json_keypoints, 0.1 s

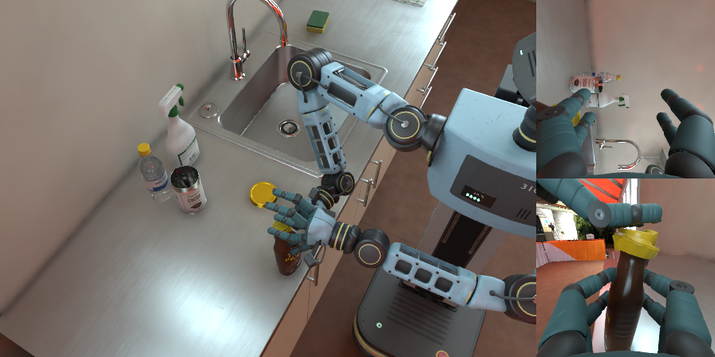R 345 -398 106, 99 -17 0, -17 -99 0, 20, tips 19 -16 129, 19 20 130, -19 20 130, -19 -25 131. L 356 -417 242, 9 -100 0, 0 1 100, 92, tips 19 54 131, 19 -54 131, -19 -52 131, -19 53 131. Camera 824 -126 1138, -49 -32 -81, -49 87 -4
{"right": {"points": [226.6, -377.7, 105.8, 348.3, -378.4, 106.0, 341.5, -417.7, 105.9], "thumb": [19.4, -16.4, 129.5], "index": [18.6, 19.7, 129.9], "middle": [-18.6, 20.3, 130.5], "ring": [-18.6, -24.7, 131.3]}, "left": {"points": [345.2, -297.6, 241.2, 356.5, -416.8, 297.6, 356.0, -417.4, 185.9], "thumb": [18.9, 54.2, 131.2], "index": [18.6, -53.7, 131.1], "middle": [-18.6, -52.2, 131.1], "ring": [-18.6, 53.4, 131.1]}}

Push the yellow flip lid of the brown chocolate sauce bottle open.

{"right": {"points": [226.4, -377.9, 103.5, 346.8, -386.4, 103.0, 342.6, -410.5, 102.9], "thumb": [18.4, -2.4, 123.6], "index": [18.6, -6.7, 118.5], "middle": [-18.6, -5.3, 118.9], "ring": [-18.6, 5.9, 118.9]}, "left": {"points": [346.5, -297.2, 238.4, 357.6, -416.6, 294.8, 357.5, -416.8, 182.5], "thumb": [18.8, 54.4, 131.2], "index": [18.6, -53.7, 131.0], "middle": [-18.6, -64.0, 128.1], "ring": [-18.6, 53.0, 131.1]}}
